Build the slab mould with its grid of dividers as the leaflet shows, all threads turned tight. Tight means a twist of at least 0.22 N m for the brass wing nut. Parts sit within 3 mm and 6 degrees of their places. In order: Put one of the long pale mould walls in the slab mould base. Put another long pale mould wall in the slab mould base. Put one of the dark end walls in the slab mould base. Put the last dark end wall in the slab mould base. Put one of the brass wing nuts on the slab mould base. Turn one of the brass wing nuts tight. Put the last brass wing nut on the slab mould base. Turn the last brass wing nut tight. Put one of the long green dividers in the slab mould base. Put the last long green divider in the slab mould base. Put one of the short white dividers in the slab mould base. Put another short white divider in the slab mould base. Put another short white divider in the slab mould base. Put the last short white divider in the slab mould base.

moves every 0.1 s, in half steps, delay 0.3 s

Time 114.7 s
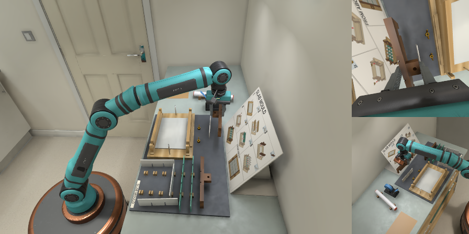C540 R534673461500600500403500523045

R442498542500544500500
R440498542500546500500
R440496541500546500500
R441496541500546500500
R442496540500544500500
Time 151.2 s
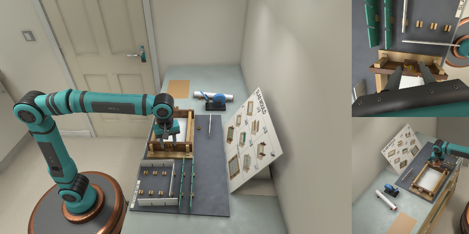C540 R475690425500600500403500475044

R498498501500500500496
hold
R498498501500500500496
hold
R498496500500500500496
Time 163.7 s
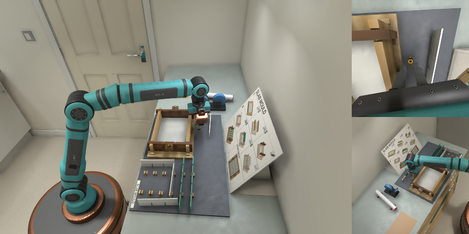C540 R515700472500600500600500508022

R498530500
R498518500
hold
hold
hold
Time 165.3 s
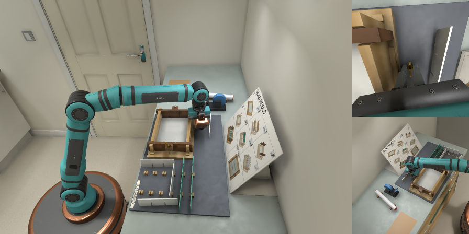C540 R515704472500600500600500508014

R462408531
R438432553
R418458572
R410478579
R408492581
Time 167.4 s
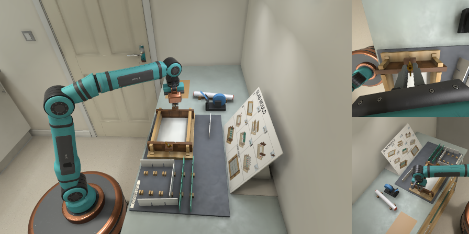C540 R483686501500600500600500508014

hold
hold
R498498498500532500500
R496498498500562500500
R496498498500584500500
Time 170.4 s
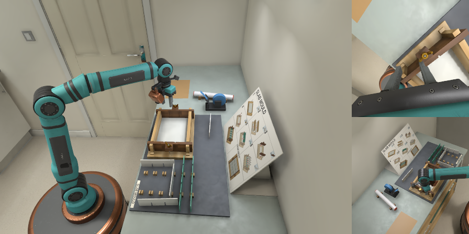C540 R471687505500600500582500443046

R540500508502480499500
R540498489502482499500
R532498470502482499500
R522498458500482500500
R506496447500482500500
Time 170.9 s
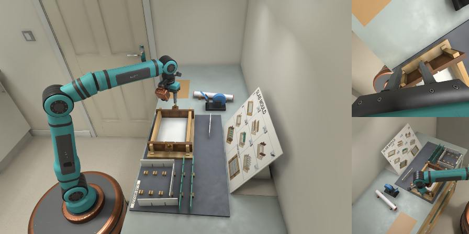C540 R478687511500600500590500456045

R492496440500482500500
R476496445500482500500
R464498453499482498500
R457498472499482498500
R453498489500482500500
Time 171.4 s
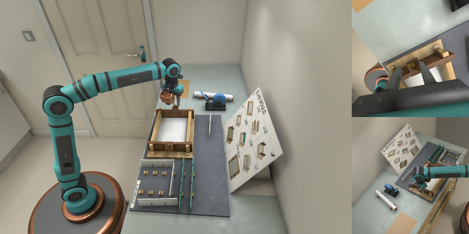C540 R480687500500600500595500469045

R457498509500482500500
R465498525500482500500
R477498539500482500500
R492498546500482500500
R509498547500482500500
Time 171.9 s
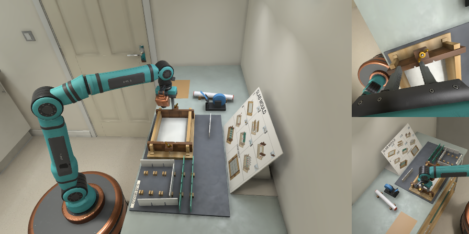C540 R471687499500600500598500482046

R521498542500482500500
R532498525500482500500
R539498507500482500500
R539498486500482500500
R536498470502482500500
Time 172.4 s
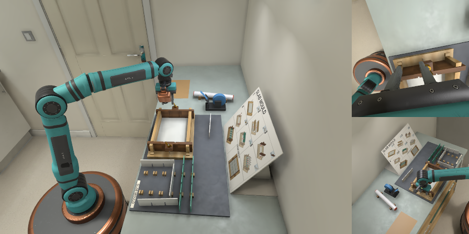C540 R473687508500600500600500496045

R527498452502482500500
R515498443500482500500
R500498440500482500500
R486496442500482498500
R471496456500482498500
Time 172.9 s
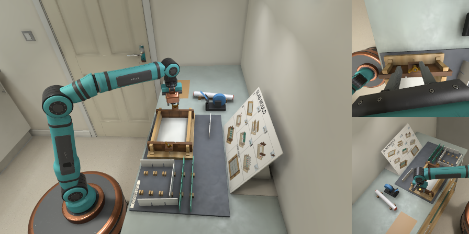C540 R480688502500600500599500510045

R460496471500482500500
R456498494498482500500
R457498511498482500500
R464498530500482500500
R474498541500482500500
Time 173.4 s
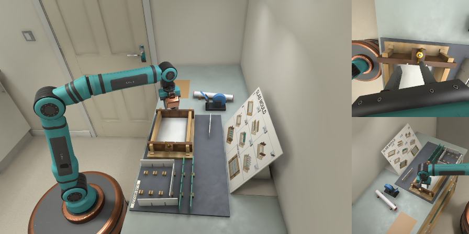C540 R475688494500600500597500524046

R490498547500482500500
R503498547500482500500
R520498537502482501500
R534498524502482501500
R542498503500482500500
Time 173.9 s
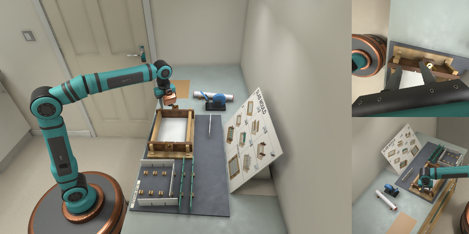C540 R471687501500600500593500536045

R544498485500482500500
R543498468500482500500
R534498453501482498500
R522498446501482498500
R507498441501482498500
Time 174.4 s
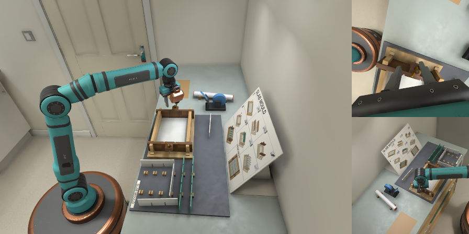C540 R479688503500600500587501549045

R489498450500482500500
R474496460500482500500
R461496479498482499500
R455496493498482499500
R456498513500482500500
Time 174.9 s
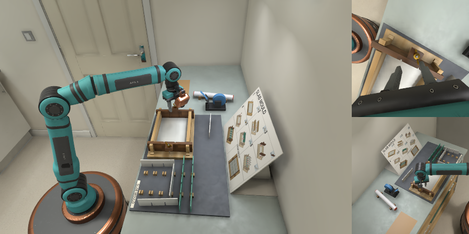C540 R481688492500600500579500561046

R460498529500482500500
R471498541500482500500
R484498546500482500500
R504498541500482500500
R521500535500482500500
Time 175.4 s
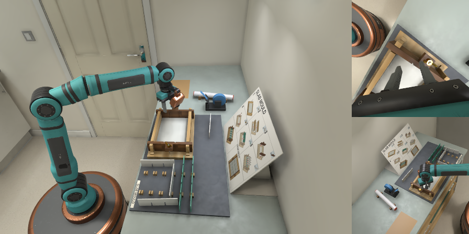C540 R472688495500600500570500571045

R537498521501482501500
R548498507501482502500
R551498487500482500500
R549500476500482500500
R532502483502482499500
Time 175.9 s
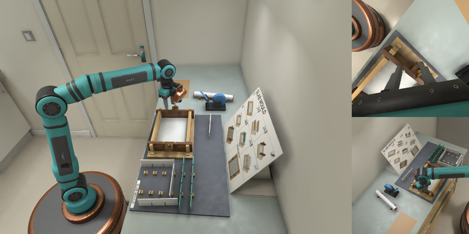C540 R477688502500600500560500580045

R513506498502482499500
R496508512502482499500
R490508515499484498500
R491506509500488500500
hold
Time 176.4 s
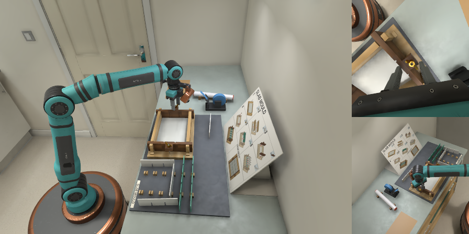C540 R483689500500600500548500588045

hold
R497496499
hold
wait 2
R499498498499454498500
R499498498499408498500
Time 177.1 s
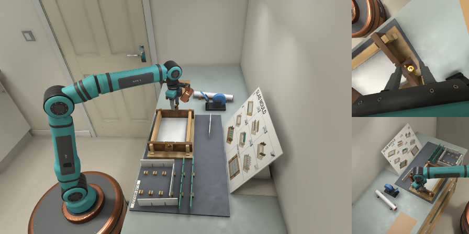C540 R483690502500600500543500590045

R499498498500374500500
R498496498500366500500
R498496498500362500500
R498496498500362500500
R498498499500362500500
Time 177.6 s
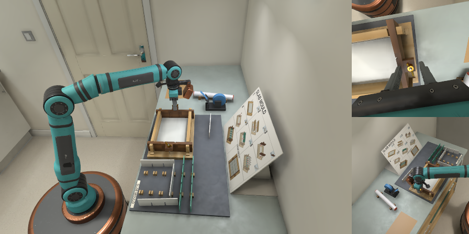C540 R483690502500600500481500598045

R498498499500364500500
R499498499500364500500
R499496498500362500500
R499498498501362502500
R498498498500362502500
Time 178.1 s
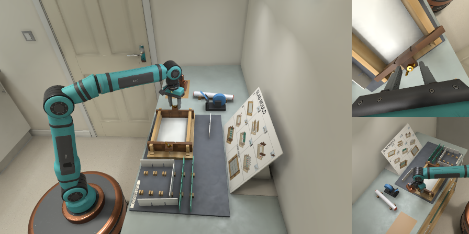C540 R483690502500600500406501533045

R498498498500364500500
R499496498500364500500
R498496499500364500500
R498498499500370500500
R499498498500408500500
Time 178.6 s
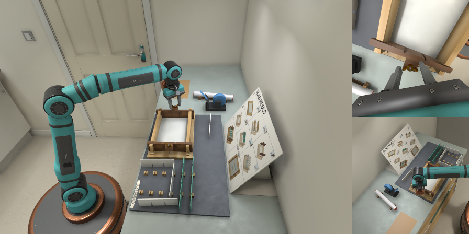C540 R483690502500600500424500435045

hold
hold
R498498499500498500500
hold
R498498499500500500494
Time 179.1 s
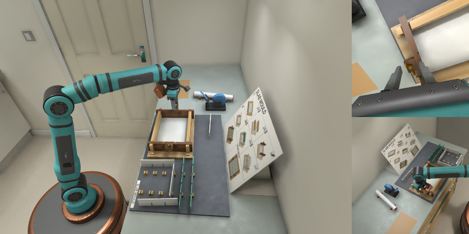C540 R483690502500600500475500403045

hold
R498498499500500500494
hold
R498496499500500500494
hold
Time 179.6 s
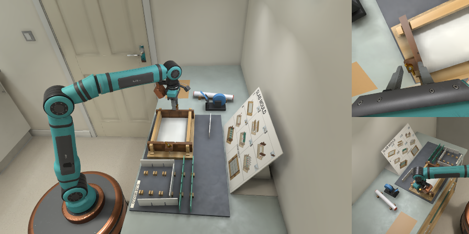C540 R483690502500600500475500403033

R500496498500500500494
R500498498
R500498498500500500494
R498498499
R498498499500500500494
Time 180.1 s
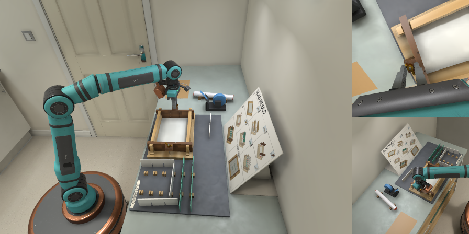C540 R483690502500600500476500403021

hold
R498498499500508500500
R498498499500544500500
R498498499500588500495
R497498497500618500500
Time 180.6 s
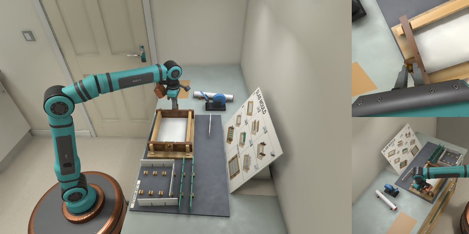C540 R483690502500600500475500403014

R496498497500630500500
R498498497500632500500
R497498497501632498500
R496498498501632498500
R497498497500632500500
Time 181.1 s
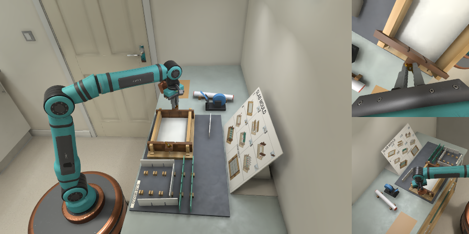C540 R483690502500600500412500452014

R498498498500632500500
R498498498500632500500
R498498499500634500500
R496498497500634500500
R497498497500634500500
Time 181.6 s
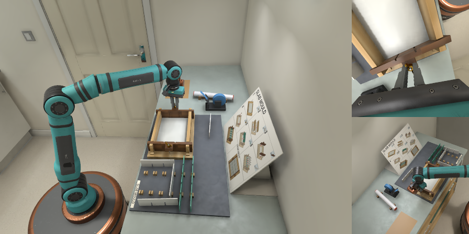C540 R483690502500600500412500548014

R497498498500626500500
R496498498500590500500
R499498498500548500500
hold
hold
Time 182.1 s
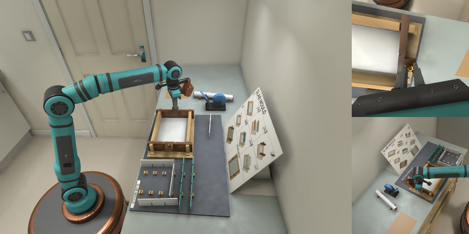C540 R483690502500600500485500599015

hold
R498498498500542500500
R498498498500582500500
R498498498500610500504
R498498498500610500500
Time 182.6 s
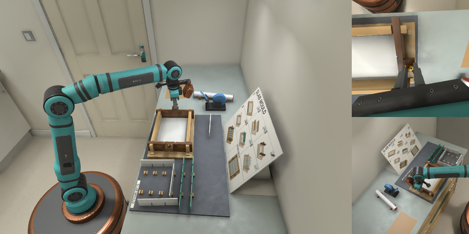C540 R483690502500600500496500600015

R498498499500580500500
R499498498500544500504
hold
R499498498500508500504
hold
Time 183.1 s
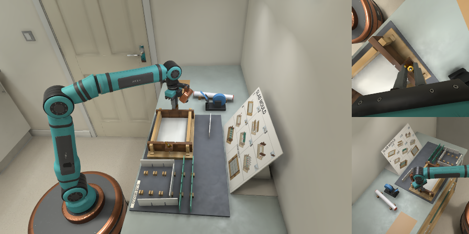C540 R482690502500600500555500583018

hold
hold
R499498498500504500517
hold
R498496497
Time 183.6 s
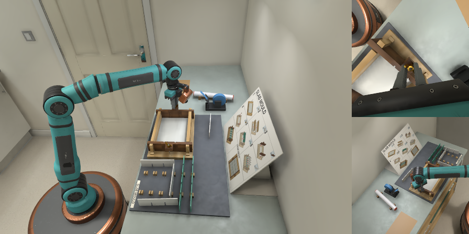C540 R482690502500600500557500582018

hold
hold
hold
R499482496
R499466488500502500500
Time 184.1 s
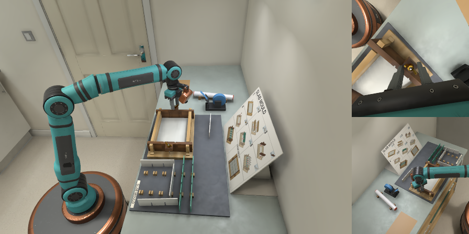C540 R483690502500600500559500581035

R500458458500510500500
R501464427500518500500
R505474394500526500500
R506486375500532500500
R505494371500534500500
R505498370500534500500
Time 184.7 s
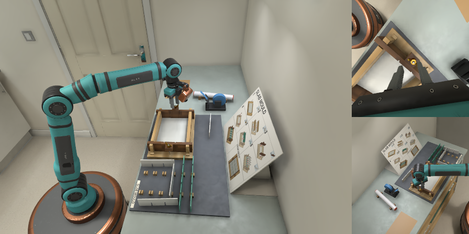C540 R483684494500600500564500577035

R505498371499532501500
R506498369497532500500
R505498371497532500500
R505498370498534499500
R504498371498534499500
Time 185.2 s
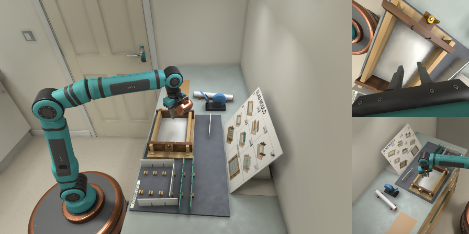C540 R485683466500600501581500559035

R505498370498534499500
R506498372498532499500
R506498370500532500500
R506498370500532500500
R506498372498534499500
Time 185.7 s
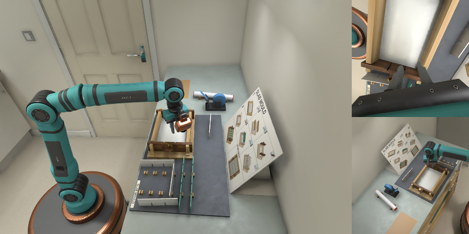C540 R486683438500600500593500536035

R506498371498534500500
R505498373498534500500
R504500373498532500500
R505506378498532500500
R504522396498526500500
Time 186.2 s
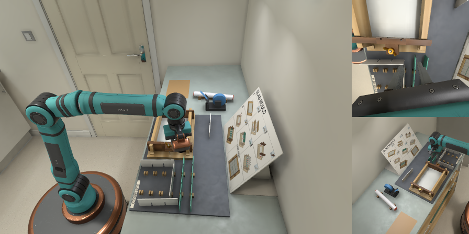C540 R488683409500600501599500512035

R503540422498520500500
R500544456498512500500
R498540480
R498522496
hold
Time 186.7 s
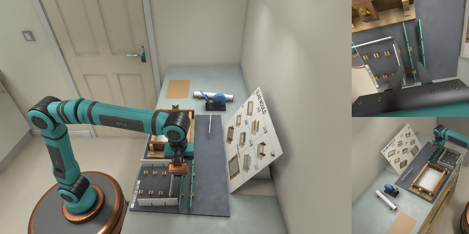C540 R489688386500600500600500491035

R498500502
R498498502
hold
hold
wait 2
R498496504
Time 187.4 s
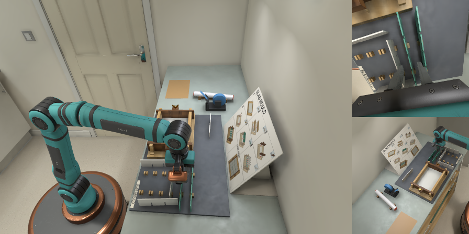C540 R489693385500600500599500490035

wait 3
R496510502500500500479
R496524502
R498534502
R498536502
R498534502
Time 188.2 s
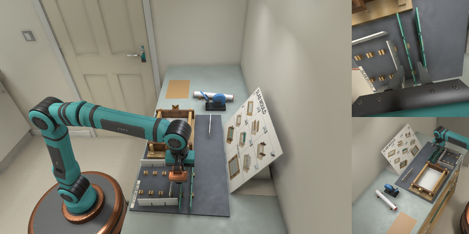C540 R489694385500600500599500490021

R496528502
R498516502
hold
hold
hold
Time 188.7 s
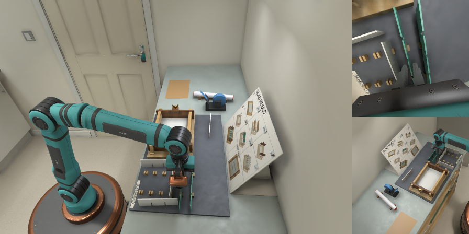C540 R489701385500600500599500490014

R498498500500500500485
hold
hold
hold
R496494502
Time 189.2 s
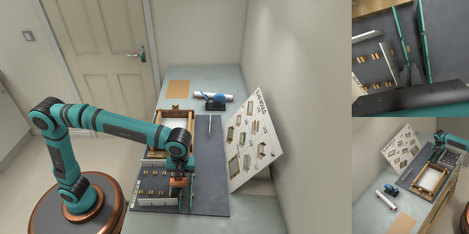C540 R489702385500600500599500490002

R496480502
R498460502
R498434502
R498412502
R497396510
R496392524
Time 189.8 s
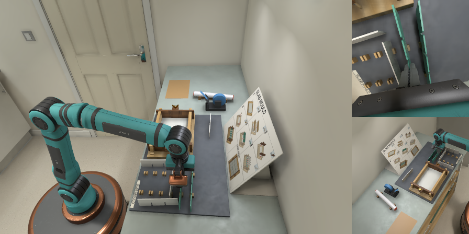C540 R489697385500600500599500490002

R494410557
R493434589
R492462615
R491482626
R491494628
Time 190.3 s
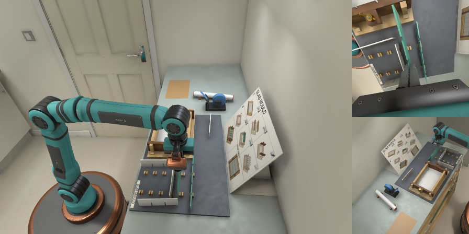C540 R489678391500600500599500490002

R491498628
R491498628
R491498630
R491496630
R491498630
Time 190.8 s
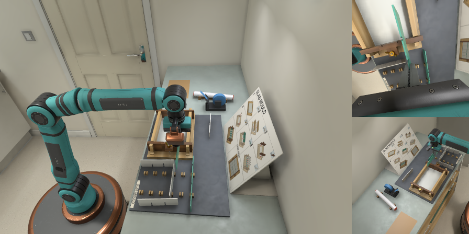C540 R488675421500600499599500490002

R491498628
R491500626
R492508613
R492518597
R495526567
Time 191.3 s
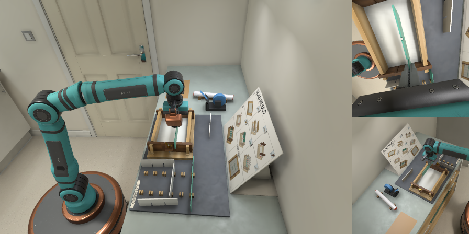C540 R486675446500600499599500490002

R496526539
R497518514
hold
hold
hold
